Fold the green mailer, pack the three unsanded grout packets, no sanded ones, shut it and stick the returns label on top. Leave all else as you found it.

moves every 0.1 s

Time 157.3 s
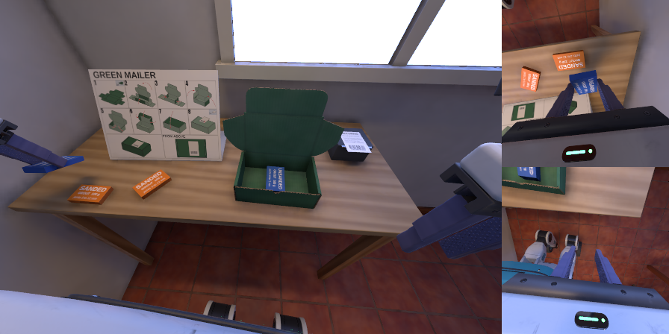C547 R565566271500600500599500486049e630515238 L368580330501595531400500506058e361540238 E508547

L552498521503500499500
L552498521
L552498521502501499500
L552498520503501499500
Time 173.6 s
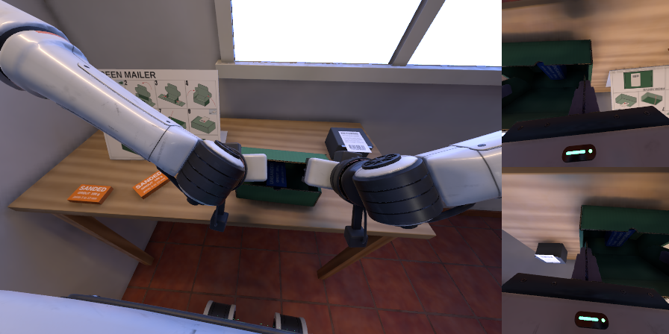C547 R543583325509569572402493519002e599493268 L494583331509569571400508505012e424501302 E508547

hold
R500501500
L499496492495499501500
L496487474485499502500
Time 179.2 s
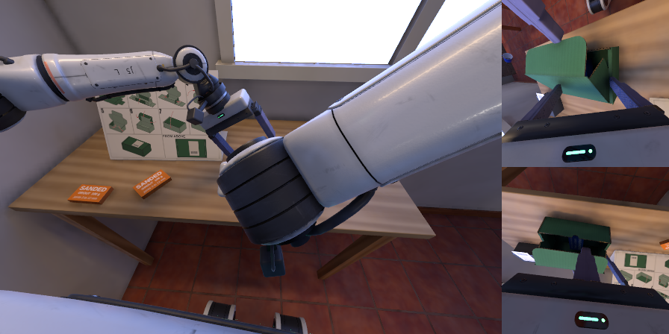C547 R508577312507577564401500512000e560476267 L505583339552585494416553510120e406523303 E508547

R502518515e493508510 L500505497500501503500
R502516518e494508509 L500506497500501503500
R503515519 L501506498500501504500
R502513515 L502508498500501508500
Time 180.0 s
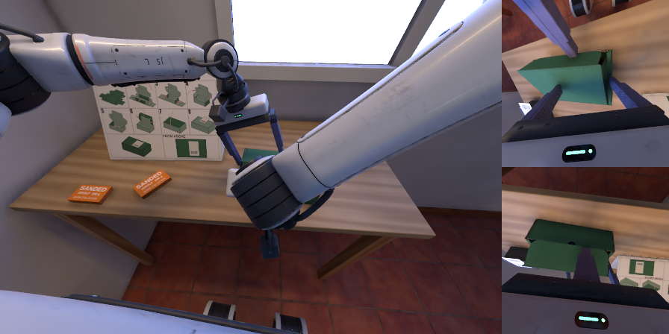C547 R509588318508577564401500512000e557482274 L507586339531595497406531511119e418516306 E508547

R500502495 L501511499501500513500
R499488486 L500514498501500511500e524492503
R501475479499500500510 L501511500501500509500
R519476479494500501500 L500508500502500510500
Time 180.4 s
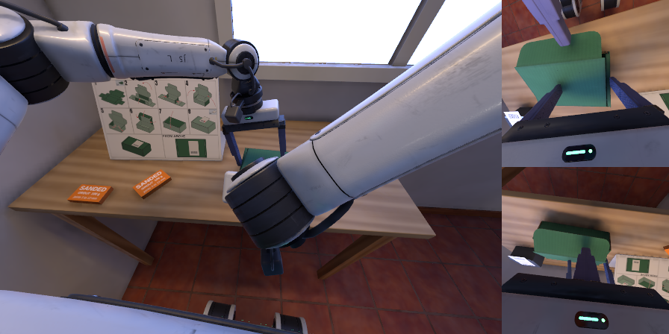C547 R509581311507577563401500511000e558479271 L507589338518598498402518511120e427513307 E508547

R541487486487500501518e562492482 L501510500502500512500
R553493490483500502500e574501480 L501511500502500513500
R554493490483500502507e574509477 L501510500502500511500
R554495490486500501500e568515474 L500509500501500509500
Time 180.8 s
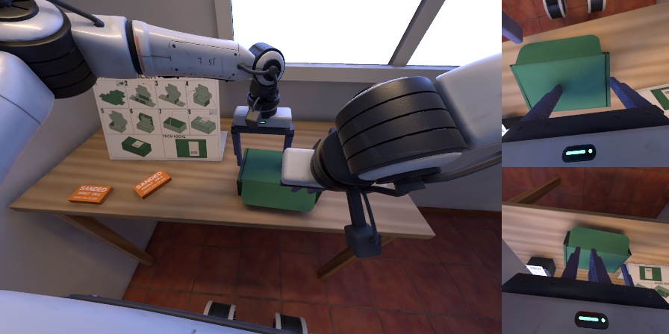C547 R531577307505590544401500511025e588479262 L507591338501600500401501512119e438511308 E508547

R555496492488501501505e560519470 L500506500501500506492
R555497494490501501500 L498494502503500502500
R555497495491500500506 L494480504507500499464
R555497493491500500500e546537470 L488474508514499498500
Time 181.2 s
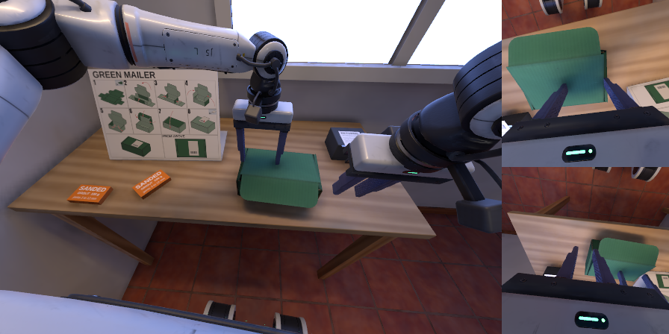C547 R555575303502595530401499511036e613489247 L505585339501600507401500512083e437508306 E508547

R553497493492500500500e540540473 L483478511520500497464
R535499496495501499500e522525484 L481483512523500497500
R513499499 L480484513523500498464
R502500500 L480484513523500498500
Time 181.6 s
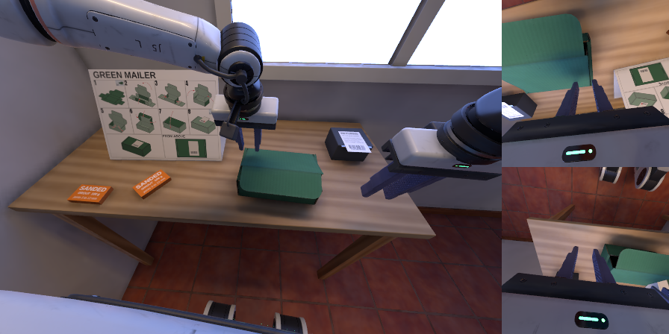C547 R567575302502597524401499512036e624501239 L497578345505591541401500512026e425497300 E508547

R501500501500500499500 L482485512522500497500
L489490507514500498500
hold
hold
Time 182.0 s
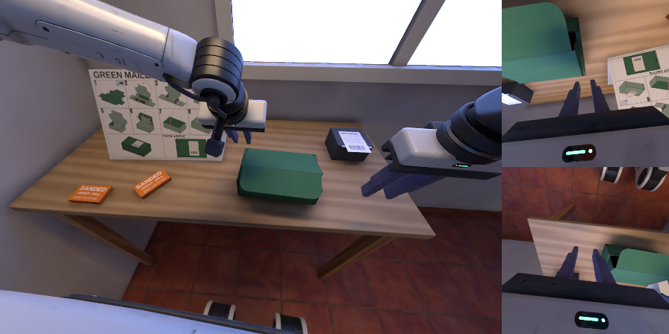C547 R567575302503597524401500511036e624501239 L493574347507583556401501512026e418494296 E508547

hold
hold
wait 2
L500501499
hold
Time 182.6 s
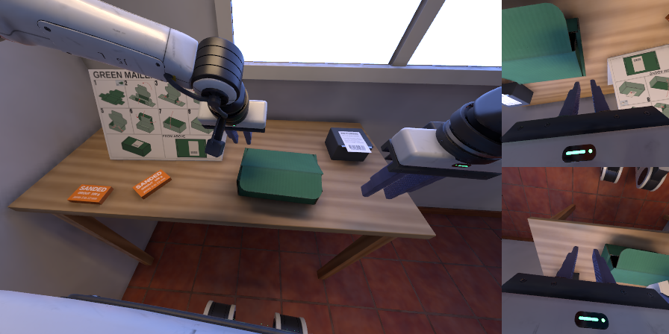C547 R567575302503597524401500512036e624501240 L493574347507583555401500512026e419494296 E508547

hold
hold
R484507488498501500515 L504500498492502494523
R467515477496501500528 L509498495483505488540
R459517477495501500500 L509497495480506486540
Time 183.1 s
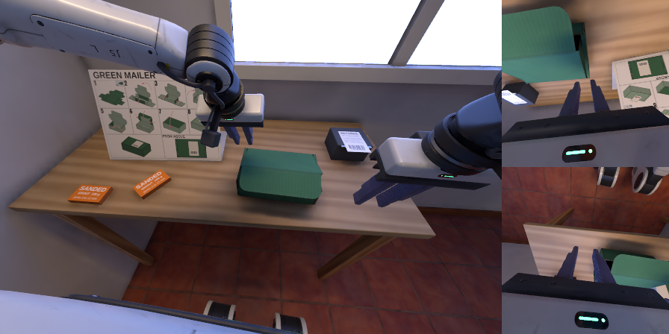C547 R560578297503598521401500512036e621498244 L495574346516588544402510515026e414497297 E508547

R459515484495501501537e472482531 L510497495480506486540
R457513494496500502500e465483535 L511498495480506485540
R454511504497500502510 L510498495480506485540
R452510510497501501500 L509498495481506486534
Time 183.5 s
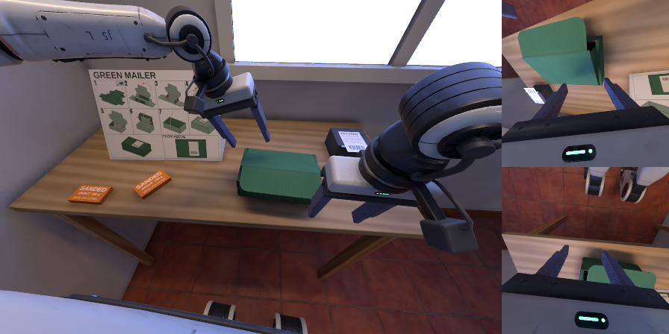C547 R541584294503599515401500513082e606491259 L500573343538591514408536516101e407508299 E508547

R451510513497500501508 L511501494482505487519
R451510514497500501500 L513513495487504490500
R455509514498500501500 L515524496492502494500
R472505509499500501500 L510527498
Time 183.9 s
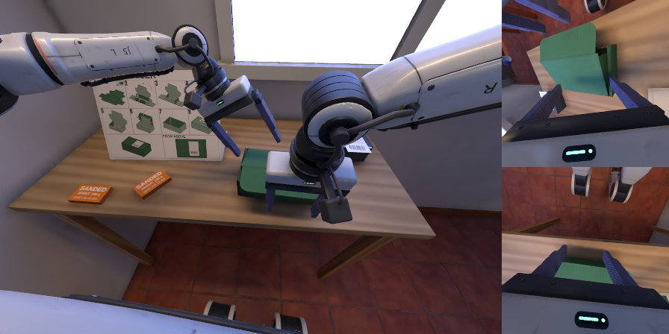C547 R521589299503599511401501514090e586492275 L505578341552585493415552512120e409518303 E508547

R491501503 L504522499
L501512499
R501500500500500501500 L500505500500500500500
hold
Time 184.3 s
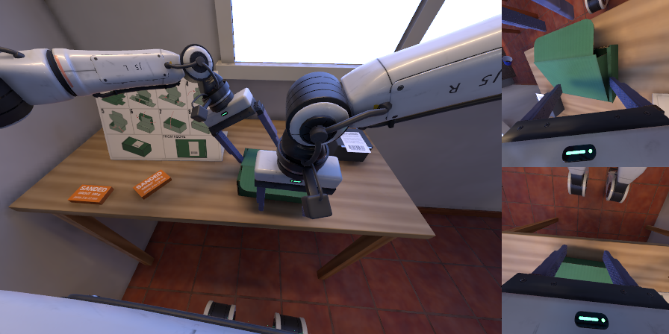C547 R518589300502599510401500514090e584492276 L506583341552585493416552512119e409521304 E508547

hold
R500500501
hold
R500500501
R501500502
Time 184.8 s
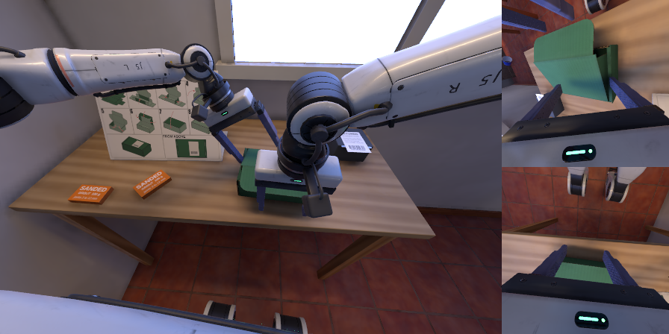C547 R518589300502599510401500514090e584492276 L506583341551585493415552512119e409521304 E508547

hold
hold
hold
R501500506
R502500513e499500500
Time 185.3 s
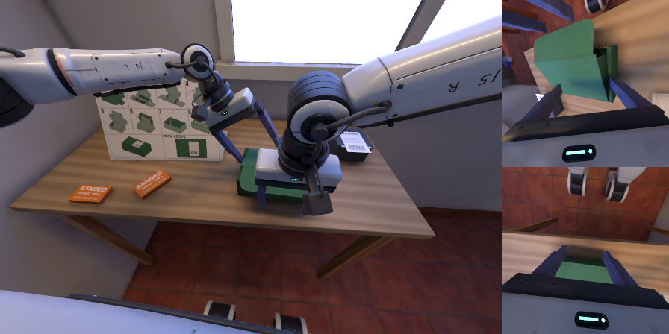C547 R519589301502599510401500514090e584493276 L506583341551585493415552512120e409521304 E508547

R502501517
R502502518
R503503519
R503502519
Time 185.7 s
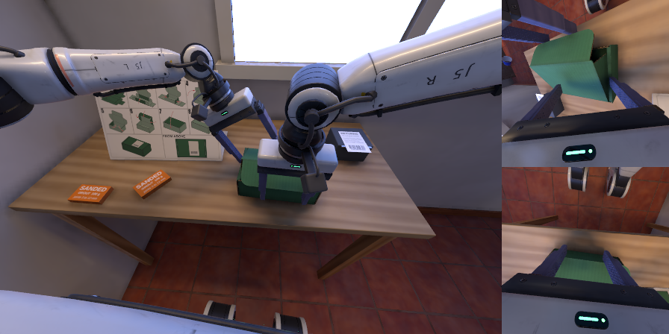C547 R520589309502599510401500514090e584494278 L506583341551585493415552512119e409521304 E508547

R503502519
R502502519
R502502520
R502502518
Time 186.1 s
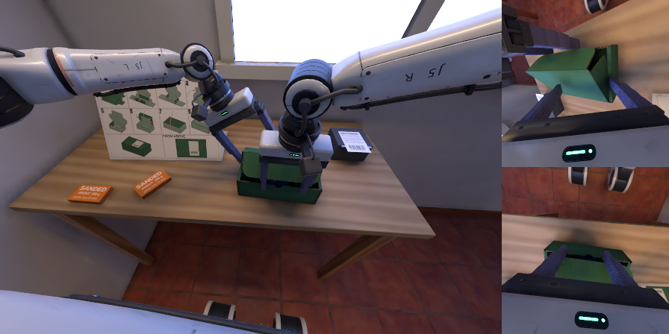C547 R521590316502600510401500514090e583497280 L506583341551585493415552512120e409521304 E508547

R501501512
hold
hold
hold
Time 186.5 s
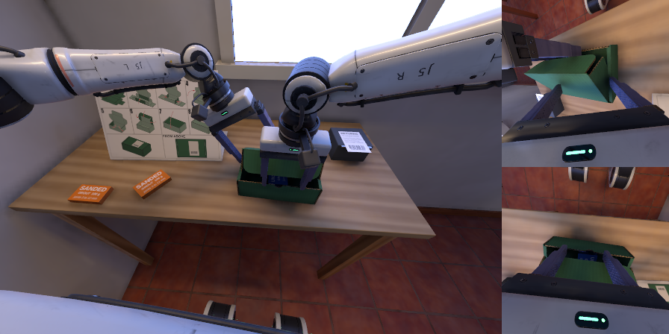C547 R521590319502599510401500514090e583498281 L506583341551585493415552512120e409521304 E508547

L501506499500500503500
L503508499501500508500
L503510499502500510500
L502511499502501511500e522486504
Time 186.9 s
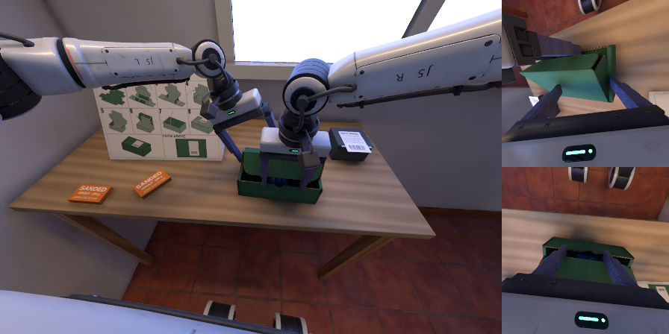C547 R521591319502600510401501514090e583498281 L507584341542590495410543512120e414518305 E508547

L502511498501501512500e524488504
L502512498501501512500e524492504
R500498502 L501511498501501511500
L501510498502500510500
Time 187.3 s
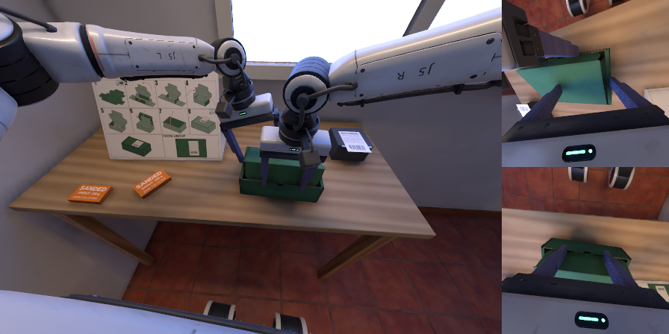C547 R521590319502599510401500514090e583498281 L508587341528596496405529514120e423513307 E508547

L500508499501500507500
R500500499 L500506499500500504500
R498498487 L500505499500500502500
R499495474501500500489 L500504500500500502500
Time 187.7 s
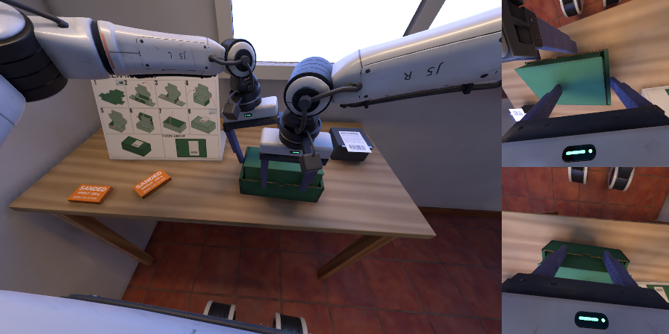C547 R521590315502599510401500514090e583497280 L508588341523597497404523514120e427512307 E508547

R512488472502500500500 L501505500501500504500
R529481477503500500478 L501506500501499507500
R538479482503500500500 L501508500501499510500
R541482486503500499489e536491468 L501509500502500511500
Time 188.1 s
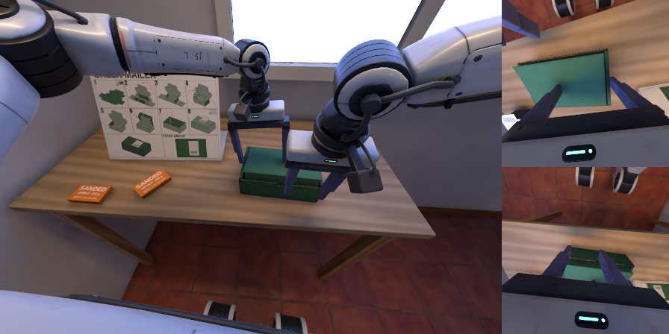C547 R533582306501599516401499514058e595492269 L508590341512599498402512514120e433511307 E508547

R543487491502500499500e536497467 L501509500502500511500
R546490496502500499490 L501509500502500510500
R548492499503500499500 L501508500501499509500
R547493499503500499489 L500507500501499506500
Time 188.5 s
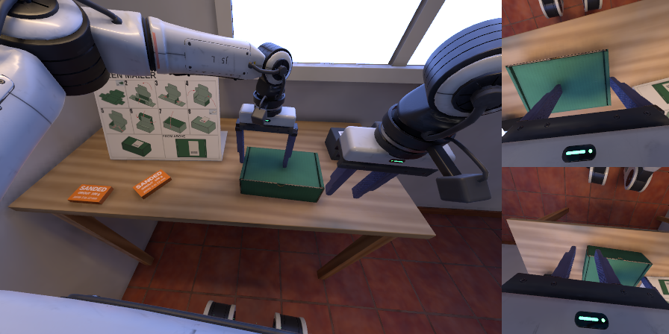C547 R553577304502598521401499514037e612494254 L509591341498600500401498514119e444510307 E508547

R547493499503501499500
R544494500503501498500 L499504501501500502492
R527497501e514509480 L497491502502500500500
R510499501e503500493 L493476505506500497463
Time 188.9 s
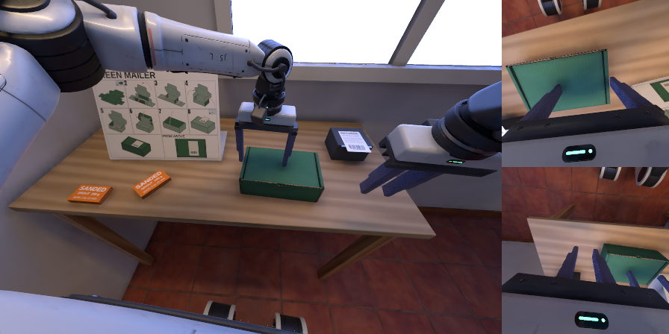C547 R567575304503597524401499514036e623501241 L508589341500600503401499514120e443508306 E508547

L487472509514500496500
L483479512520500497460
R500500500500500500500 L482484513523500497460
L481484513523499497460
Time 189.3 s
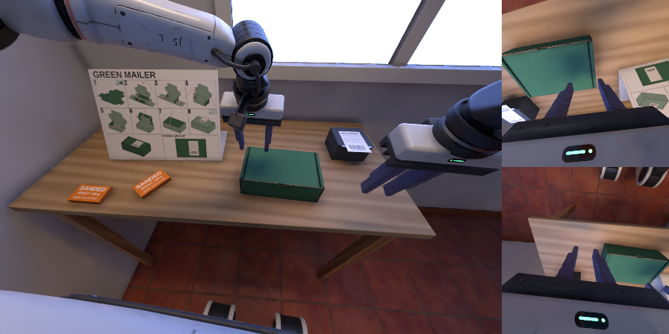C547 R568575304503597524401500514036e623500241 L501579346505594533401500514051e430497301 E508547

L481484513523499497465
L483485512521500497500
L490491507513501498500
L496497502
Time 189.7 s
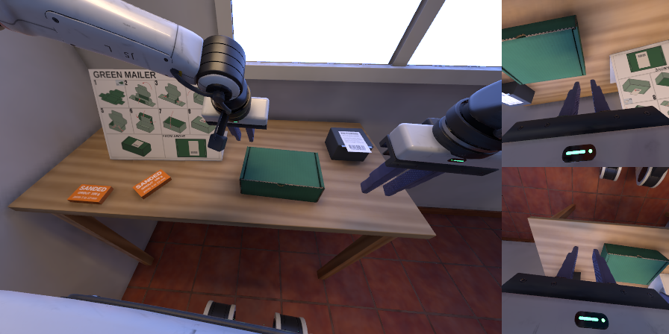C547 R568575304503597524401500514036e624500241 L495574350509583555401501515026e422491295 E508547

R500501500
L500500500500499501500
Le504496499
hold
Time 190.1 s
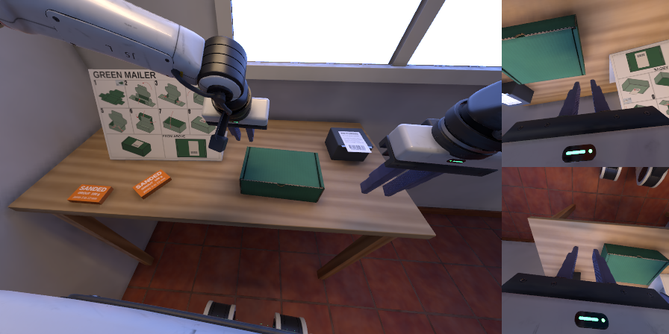C547 R567575304503597524401500514036e623500241 L495574350508583556401500514026e422490295 E508547

hold
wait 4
R500500499
hold
hold
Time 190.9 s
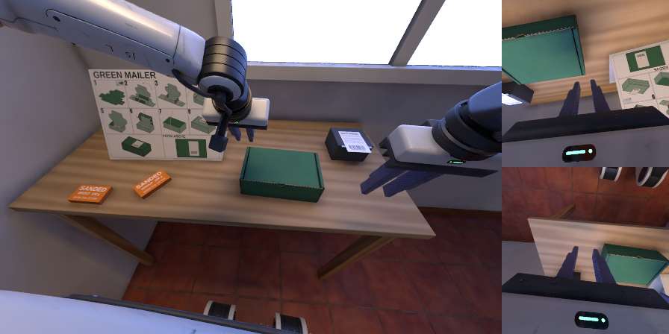C547 R567575303503597524401500514036e623500241 L495575350508583555401500514026e422490295 E508547

hold
B496500500
B484500500
B468500500
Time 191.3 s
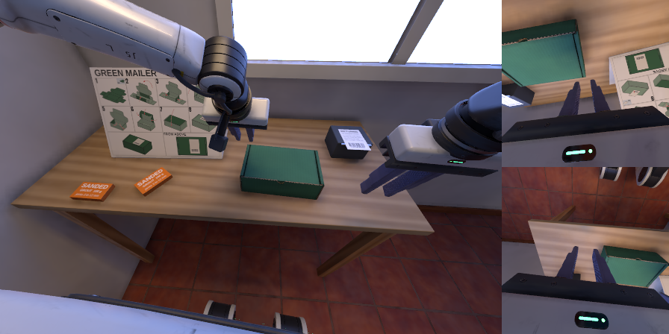C547 R567575303503597524401500514036e624500242 L495575350508583555401500514026e423490296 E508547

B456500500
B455500500
B463500500
B479500500
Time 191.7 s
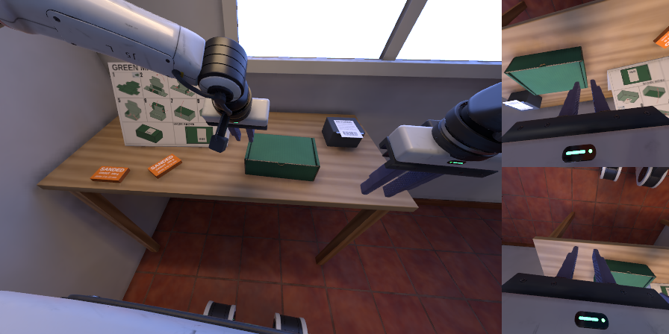C547 R567575304503597524401500514036e624501242 L495574350508583556401500514026e423490297 E508547

hold
hold
hold
hold
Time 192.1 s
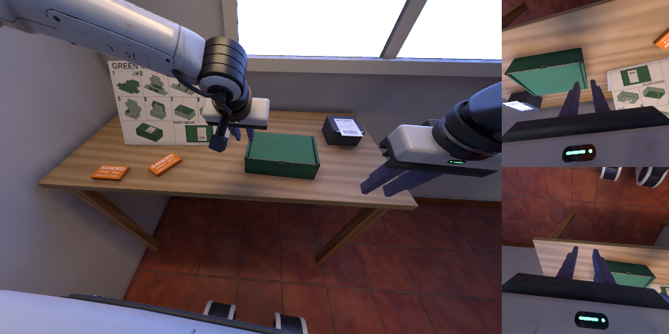C547 R567575303503597524401500514036e623500241 L495575350508583555401500514026e422490295 E508547

hold
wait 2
R498501500500500501500
R493502501500499503500
R486505502499498507500
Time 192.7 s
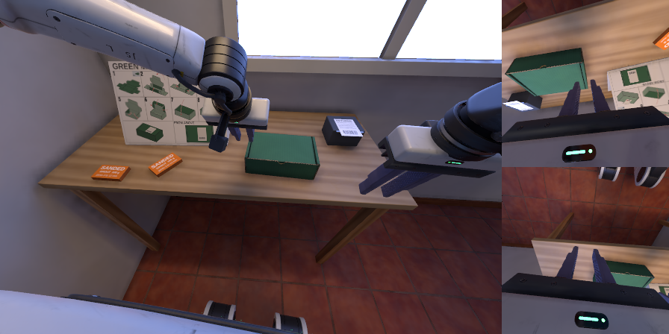C547 R566576304501597524401498514036e624501241 L495575350508583555401500514026e422490295 E508547

R478507504499498511500e500504504
R471508505499498514500e500504505
R465507507499498517500e501507506
R460505510500499521500e502511507
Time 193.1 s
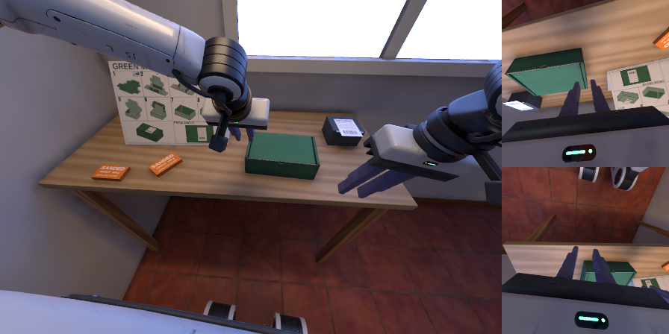C547 R554579306481596522403479511036e624503243 L495575350508583555401500514026e423490295 E508547

R457501514501500524500e503513507
R455497518502501526500e503514507
R457493523503504527500e503515507
R462489529504507528500e503517507
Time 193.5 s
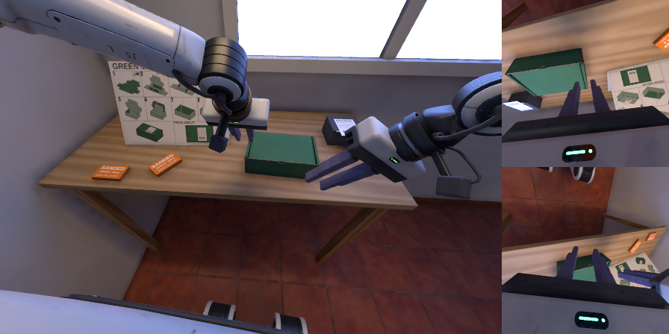C547 R535578313449582525418445512036e624508247 L495575350508583555401500514026e423490295 E508547

R469484536506510529500e504518506
R479482544507513528500e504520506
R491483550508517526500e503520506
R505486554508521524500e503520505
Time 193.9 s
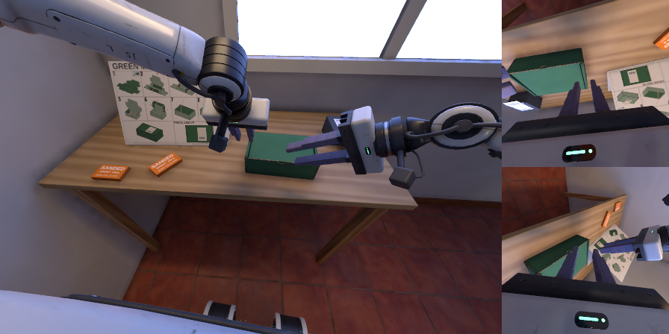C547 R525571332427553543449416518036e625516251 L495575350508583555401500514026e422490295 E508547

R520490555509524521500e503521504
R533496555508526518500e503520503
R545503551507528515500e502518502
R555510547506529511500e501518503
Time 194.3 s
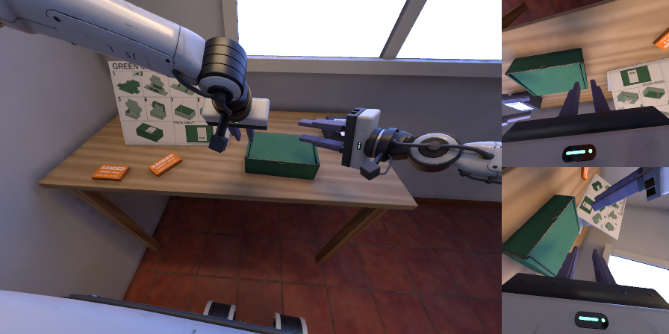C547 R538569355438528574482404521036e626524252 L495575350508583555401500514026e422490295 E508547

R561516539505529507500e502517501
R565520530504529504500e501516501
R565524521502527502500e501514500
R561524513501525500500e500513501
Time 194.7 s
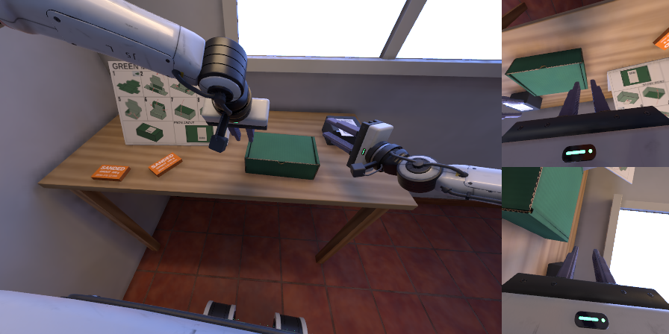C547 R565578368471519594498402520036e627532253 L495575350508583555401500514026e422490295 E508547

R556524506500522499500
R548522501499519498500
R540517499499516498500
R529513497499512498500
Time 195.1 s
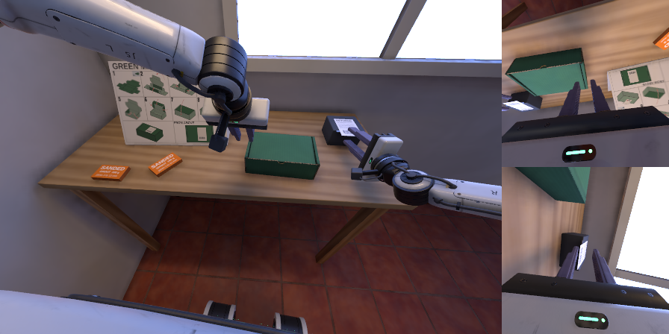C547 R586587370500520598501402520036e627536252 L495575350508583555401500514026e422490295 E508547

R519509497499507498500
R509505499500504499500
R503502500
hold
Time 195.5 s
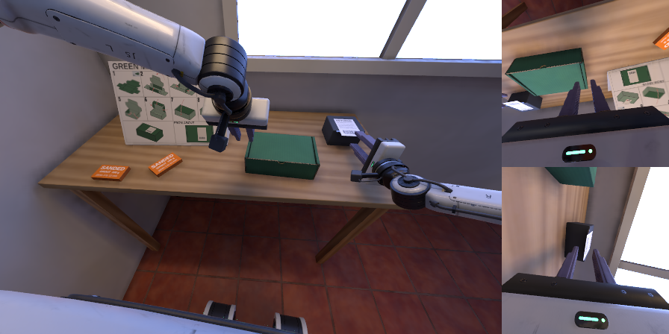C547 R592590369507520598502402520036e627537253 L495575350508583555401500514026e422490295 E508547

hold
R501502514499499500497
R501505526499499500497
R501504524
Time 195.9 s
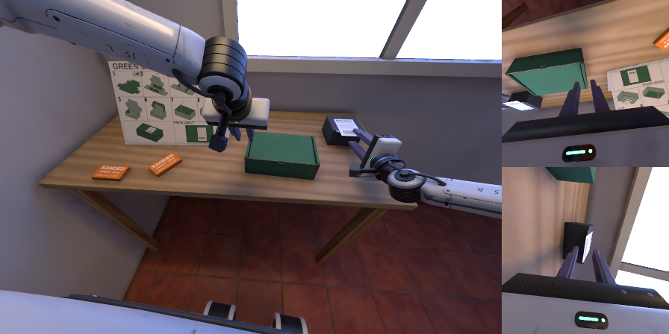C547 R592591375506521598501402521036e625538256 L495574350508583555401500514026e422490295 E508547

R501502514
R500499506
hold
hold
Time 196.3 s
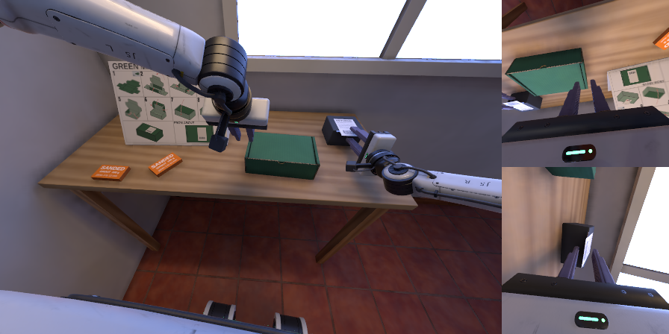C547 R592591379506521597501402521033e623538259 L495575350508583555401500514026e422490295 E508547

R500500500500500500467
hold
hold
hold
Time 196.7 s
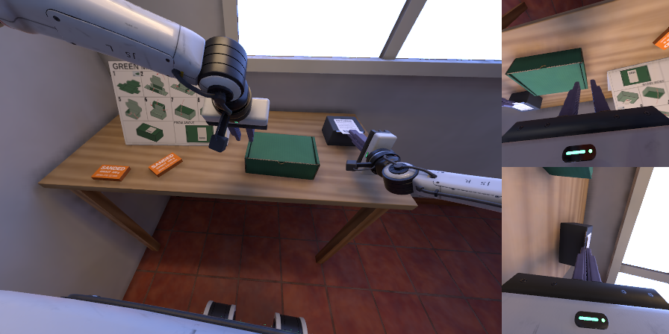C547 R592590379507520598501402520000e624538259 L495574350508583555401500514026e423490295 E508547

R500504499
R500498498
R500489496
R499470494e506480491 Le499500500
